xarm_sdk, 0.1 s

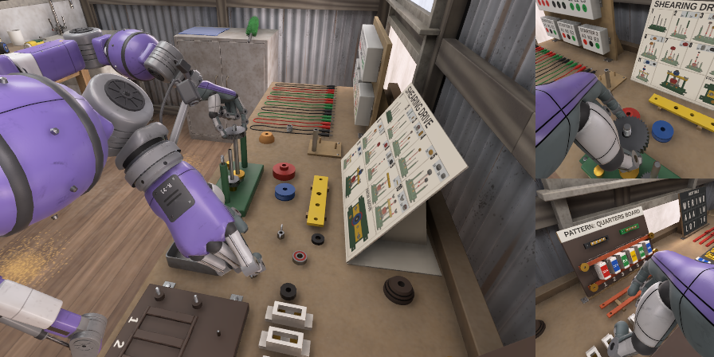R 603 -156 238, 54 18 -82, 31 -95 0, 25, tips 16 19 106, 16 74 108, 6 44 74, -10 40 66. L 564 298 180, 31 -40 -86, -80 -61 0, 32, tips 14 -15 124, 15 -77 125, 6 -45 63, -10 -43 56. Base. Camera 606 -421 529, 5 82 -58, 100 -6 0
right.set_servo_cartesian([603.2, -155.7, 238.4, 180.0, -34.5, 18.3])
right.set_gripper_position(219)
right.move_thumb(16.4, 19.2, 106.4)
right.move_index(16.3, 74.2, 107.8)
right.move_middle(6.1, 43.7, 74.0)
right.move_ring(-10.1, 40.2, 65.6)
left.set_servo_cartesian([564.0, 298.0, 179.7, 179.9, -30.3, -52.6])
left.set_gripper_position(280)
left.move_thumb(14.2, -14.6, 124.2)
left.move_index(14.5, -77.3, 125.1)
left.move_middle(6.2, -45.1, 62.5)
left.move_ring(-10.0, -43.4, 55.9)
base.move(0.0, 0.0, 0.0)

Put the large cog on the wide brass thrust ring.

right.set_servo_cartesian([603.0, -155.7, 238.6, 180.0, -34.5, 18.3])
right.set_gripper_position(221)
right.move_index(16.5, 73.4, 107.7)
right.move_middle(6.3, 43.6, 74.2)
right.move_ring(-10.1, 40.2, 65.7)
left.set_servo_cartesian([563.9, 298.1, 177.3, 180.0, -30.3, -52.6])
left.set_gripper_position(147)
left.move_thumb(15.4, -34.8, 120.4)
left.move_index(16.9, -56.8, 121.1)
left.move_middle(6.2, -45.2, 62.4)
left.move_ring(-10.0, -43.5, 56.0)
base.move(-0.1, 0.1, 0.0)
